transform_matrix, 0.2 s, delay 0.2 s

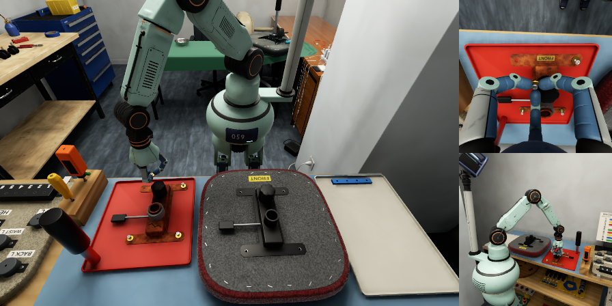R 352 -337 93, 0 -1 -100, 46 89 -1, 13, tips 0 -15 132, 12 7 132, -12 7 133. Base. Camera 866 -80 679, -73 2 -68, 2 100 1
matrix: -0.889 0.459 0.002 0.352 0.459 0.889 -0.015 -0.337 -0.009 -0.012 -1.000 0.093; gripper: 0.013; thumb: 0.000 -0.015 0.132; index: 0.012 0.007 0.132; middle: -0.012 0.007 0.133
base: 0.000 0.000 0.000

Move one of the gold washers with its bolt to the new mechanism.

matrix: -0.881 0.474 0.005 0.371 0.473 0.881 -0.010 -0.239 -0.009 -0.006 -1.000 0.110; gripper: 0.000; thumb: 0.000 -0.010 0.129; index: 0.006 0.003 0.128; middle: -0.006 0.004 0.128
